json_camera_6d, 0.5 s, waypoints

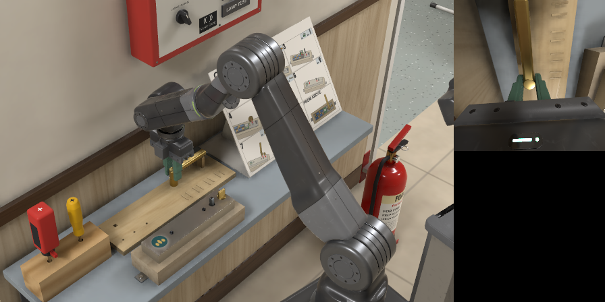R -138 56 1758, -1 78 63, 74 43 -52, 21. Base. Camera 1204, 1 -78 -63
{"arm": {"position": [-0.138, 0.056, 1.758], "rotation": [0.677, -0.461, 0.574, 0.736, 0.430, -0.523], "gripper": 0.021}, "base": [0.000, 0.000, 0.000]}

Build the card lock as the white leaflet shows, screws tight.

{"arm": {"position": [-0.117, 0.036, 1.708], "rotation": [0.382, -0.580, 0.720, 0.924, 0.243, -0.294], "gripper": 0.000}, "base": [0.000, 0.000, 0.000]}
